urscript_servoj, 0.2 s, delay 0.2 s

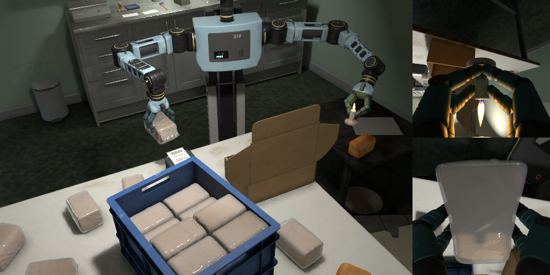R joints 91 71 -91 105 91 -94 -84, 439 -347 191, -7 -4 -100, -48 88 0, 74, tips 19 -43 131, 19 47 131, -19 47 131, -19 -46 131. L joints 74 86 -83 81 133 -55 -157, 530 453 207, 53 -51 -68, 70 72 1, 0, tips 18 8 129, 19 -6 127, -19 -15 130, -19 15 131. Torso joints 724. Base. Camera 1837 -228 1064, -82 4 -57, 9 99 -6
servoj([1.5820, 1.2394, -1.5851, 1.8389, 1.5815, -1.6484, -1.4736]) # right
rq_move(86) # right
set_thumb([0.019, -0.043, 0.131]) # right
set_index([0.019, 0.047, 0.131]) # right
set_middle([-0.019, 0.047, 0.131]) # right
set_ring([-0.019, -0.046, 0.131]) # right
servoj([1.2951, 1.5069, -1.4430, 1.4111, 2.3194, -0.9612, -2.7339]) # left
rq_move(255) # left
set_thumb([0.018, 0.008, 0.129]) # left
set_index([0.019, -0.006, 0.127]) # left
set_middle([-0.019, -0.015, 0.130]) # left
set_ring([-0.019, 0.015, 0.131]) # left
set_torso([0.724])
set_base([0.000, 0.000, 0.0000])

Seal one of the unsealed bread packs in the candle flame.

servoj([1.5823, 1.2384, -1.5849, 1.8364, 1.5822, -1.6493, -1.4750]) # right
rq_move(121) # right
set_thumb([0.019, -0.039, 0.131]) # right
set_index([0.019, 0.042, 0.131]) # right
set_middle([-0.019, 0.041, 0.132]) # right
set_ring([-0.019, -0.041, 0.131]) # right
servoj([1.2952, 1.5052, -1.4430, 1.4100, 2.3186, -0.9612, -2.7332]) # left
set_thumb([0.018, 0.007, 0.128]) # left
set_index([0.019, -0.005, 0.126]) # left
set_middle([-0.019, -0.003, 0.126]) # left
set_ring([-0.019, 0.004, 0.126]) # left
set_base([0.001, -0.005, -0.0035])
